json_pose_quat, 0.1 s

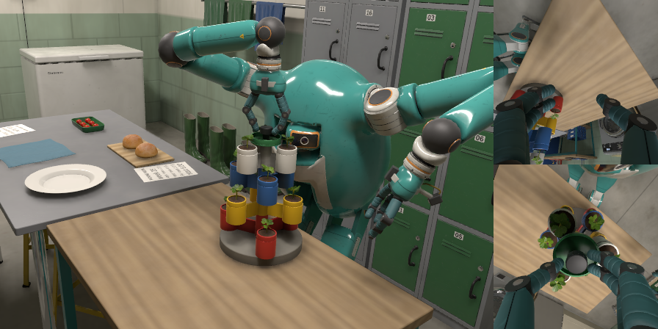R 340 30 341, -1 0 -100, -42 91 0, 34, tips 0 -26 146, 12 25 147, -12 25 146. L 379 365 201, 18 -40 -90, 91 42 0, 61, tips 0 40 146, 12 -39 147, -12 -39 147. Base. Camera 1285 720 675, -73 -58 -35, -63 78 3
{"right": {"position": [0.340, 0.030, 0.341], "rotation": [0.003, 0.213, -0.977, -0.001], "gripper": 0.034, "thumb": [0.000, -0.026, 0.146], "index": [0.012, 0.025, 0.147], "middle": [-0.012, 0.025, 0.146]}, "left": {"position": [0.379, 0.365, 0.201], "rotation": [0.188, 0.526, 0.820, -0.122], "gripper": 0.061, "thumb": [0.000, 0.040, 0.146], "index": [0.012, -0.039, 0.147], "middle": [-0.012, -0.039, 0.147]}, "base": [0.000, 0.000, 0.000]}

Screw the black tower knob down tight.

{"right": {"position": [0.340, 0.031, 0.341], "rotation": [0.003, 0.427, -0.904, 0.000], "gripper": 0.035, "thumb": [0.000, -0.027, 0.146]}, "left": {"gripper": 0.062, "thumb": [0.000, 0.041, 0.146], "middle": [-0.012, -0.040, 0.147]}}
